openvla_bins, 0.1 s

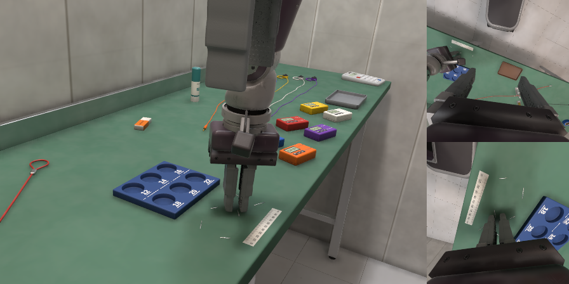R 35 91 627, -8 92 38, -99 -4 -11, 12. L 26 -66 330, -7 93 37, -31 33 -89, 94. Camera 330, 7 -93 -37

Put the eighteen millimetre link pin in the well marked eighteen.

128 130 129 128 128 128 32 128 128 128 128 128 128 255
